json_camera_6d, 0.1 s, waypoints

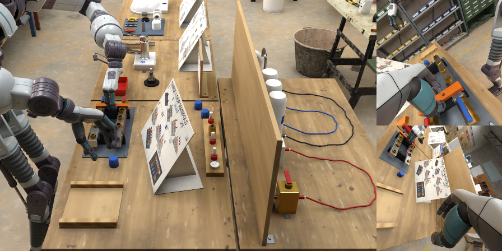R -268 72 1403, 37 89 25, 56 -43 71, 52, tips 21 22 153, 30 94 155, 6 94 155. L -355 -98 2104, 1 83 56, 1 -56 83, 18, tips 22 -38 153, 29 -76 154, 6 -76 154. Base. Camera 1185, 1 -83 -56
{"right": {"position": [-0.268, 0.072, 1.403], "rotation": [-0.738, 0.122, 0.664, 0.564, -0.429, 0.705], "gripper": 0.052, "thumb": [0.021, 0.022, 0.153], "index": [0.030, 0.094, 0.155], "middle": [0.006, 0.094, 0.155]}, "left": {"position": [-0.355, -0.098, 2.104], "rotation": [-1.000, 0.002, 0.011, 0.008, -0.555, 0.832], "gripper": 0.018, "thumb": [0.022, -0.038, 0.153], "index": [0.029, -0.076, 0.154], "middle": [0.006, -0.076, 0.154]}, "base": [0.000, 0.000, 0.000]}

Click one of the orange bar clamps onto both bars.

{"right": {"position": [-0.267, 0.073, 1.403], "rotation": [-0.735, 0.117, 0.668, 0.565, -0.438, 0.699], "gripper": 0.052, "thumb": [0.021, 0.022, 0.153], "index": [0.030, 0.094, 0.154], "middle": [0.006, 0.094, 0.154]}, "left": {"position": [-0.354, -0.091, 2.108], "rotation": [-1.000, 0.003, 0.011, 0.008, -0.555, 0.832], "gripper": 0.004, "thumb": [0.024, -0.059, 0.146], "index": [0.029, -0.063, 0.149], "middle": [0.007, -0.069, 0.151]}, "base": [0.001, 0.000, 0.000]}
